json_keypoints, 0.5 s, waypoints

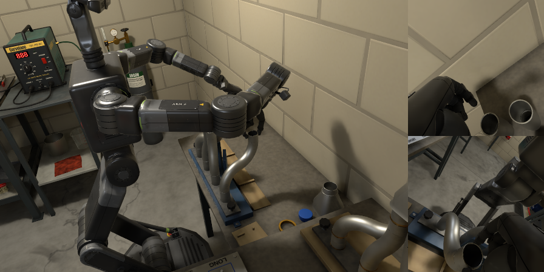R 450 -190 262, 0 0 -100, -100 8 0, 19, tips 16 23 124, 16 69 125, 6 45 63, -10 42 56, -22 42 51. L 584 293 119, 0 0 -100, -100 0 0, 36, tips 15 -11 124, 15 -82 125, 6 -44 74, -10 -41 66, -22 -39 59. Base. Camera 69 -1062 876, 19 82 -53, 94 -31 -13
{"right": {"points": [450.3, -189.8, 381.6, 469.6, -191.5, 261.6, 431.1, -188.4, 261.6], "thumb": [15.5, 23.1, 124.3], "index": [16.4, 68.8, 125.3], "middle": [6.4, 44.7, 62.8], "ring": [-10.0, 42.0, 56.0], "little": [-21.9, 41.7, 50.6]}, "left": {"points": [583.9, 292.6, 238.9, 556.1, 292.6, 118.8, 612.5, 292.4, 119.0], "thumb": [15.1, -11.4, 124.3], "index": [15.0, -82.1, 125.2], "middle": [6.1, -43.7, 73.9], "ring": [-10.2, -40.7, 65.6], "little": [-21.5, -39.4, 59.2]}, "base": [0.0, 0.0, 0.000]}

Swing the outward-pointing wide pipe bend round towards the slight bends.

{"right": {"points": [425.4, -139.9, 382.7, 436.2, -136.0, 262.7, 413.5, -142.9, 262.8], "thumb": [17.1, 48.9, 116.3], "index": [19.2, 43.9, 116.3], "middle": [6.4, 43.7, 64.1], "ring": [-10.1, 42.2, 55.9], "little": [-21.3, 41.3, 50.9]}, "left": {"points": [583.7, 291.6, 239.2, 556.1, 291.8, 119.1, 612.3, 291.7, 119.3], "thumb": [15.2, -12.0, 124.3], "index": [15.0, -82.5, 125.2], "middle": [6.1, -43.4, 73.8], "ring": [-10.2, -40.7, 65.4], "little": [-20.9, -39.5, 58.3]}, "base": [-0.5, 0.0, 0.000]}
